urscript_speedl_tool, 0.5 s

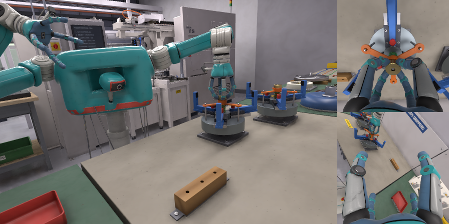R -322 -69 622, 86 46 -23, -33 15 -93, 126, tips 0 -73 123, 72 0 123, 0 72 123, -72 0 123. L 198 160 733, 0 100 0, 11 0 99, 24, tips 0 19 122, 18 0 123, 0 -19 123, -19 0 122. Base. Camera 330, -2 27 96, 100 9 0

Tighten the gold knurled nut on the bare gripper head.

speedl(in_tool([0.000, 0.000, 0.000, 0.00, 0.00, 0.00]), a=5) # right
rq_move(0) # right
set_thumb([0.000, 0.000, 0.000]) # right
set_index([0.000, 0.000, 0.000]) # right
set_middle([0.000, 0.000, 0.000]) # right
set_ring([0.000, 0.000, 0.000]) # right
speedl(in_tool([0.002, -0.001, 0.000, 0.00, 0.01, -0.10]), a=5) # left
rq_move(200) # left
set_thumb([0.000, 0.036, 0.018]) # left
set_index([0.053, 0.000, 0.030]) # left
set_middle([0.000, -0.052, 0.029]) # left
set_ring([-0.051, 0.000, 0.028]) # left
set_base([0.000, 0.000, 0.000])
